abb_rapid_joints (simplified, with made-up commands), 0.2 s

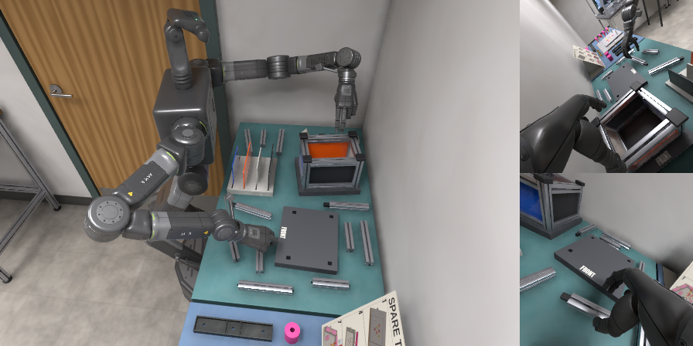R joints 80 123 -115 138 63 -24 30, 214 -381 931, 2 26 -97, 100 -5 0, 53, tips 15 13 124, 24 81 125, 6 81 125, -10 40 66, -21 39 59. L joints 86 10 -59 54 99 -92 -55, 540 3 1134, 0 0 -100, 17 99 0, 96, tips 15 12 123, 23 -106 124, 6 -106 125, -10 -40 66, -21 -39 60. Torso joints 356. Base. Camera 209 -1032 1904, 2 71 -70, 100 -5 -3
T_ROB_R: MoveAbsJ [80.1,123.4,-115.5,137.9,62.9,-23.9,29.7], v10, fine, tool0;
T_ROB_R: g_MoveTo 53.2;
T_ROB_R: Set_thumb [15.1,12.9,124.4];
T_ROB_R: Set_index [23.6,80.8,125.4];
T_ROB_R: Set_middle [6.0,81.2,125.4];
T_ROB_R: Set_ring [-9.9,40.3,66.5];
T_ROB_R: Set_little [-20.9,39.5,59.3];
T_ROB_L: MoveAbsJ [86.4,10.3,-58.7,53.6,99.5,-91.7,-55.4], v10, fine, tool0;
T_ROB_L: g_MoveTo 96.0;
T_ROB_L: Set_thumb [15.1,12.3,123.0];
T_ROB_L: Set_index [23.2,-105.6,124.3];
T_ROB_L: Set_middle [5.9,-106.2,125.3];
T_ROB_L: Set_ring [-9.7,-39.8,65.8];
T_ROB_L: Set_little [-21.4,-39.3,59.6];
Set_torso [356.1];
Set_base [0.0,0.0,0.0];

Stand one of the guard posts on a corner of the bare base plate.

T_ROB_R: MoveAbsJ [81.0,123.4,-118.4,137.5,60.1,-23.1,30.7], v60, fine, tool0;
T_ROB_R: Set_thumb [15.2,12.4,124.4];
T_ROB_R: Set_index [23.6,81.2,125.4];
T_ROB_R: Set_middle [6.0,81.5,125.4];
T_ROB_R: Set_ring [-10.0,40.4,65.8];
T_ROB_R: Set_little [-20.6,39.5,59.2];
T_ROB_L: Set_thumb [15.0,12.0,123.1];
T_ROB_L: Set_index [23.1,-105.7,124.2];
T_ROB_L: Set_ring [-10.1,-39.7,65.7];
T_ROB_L: Set_little [-21.2,-39.4,59.5];
Set_base [0.1,0.1,0.0];
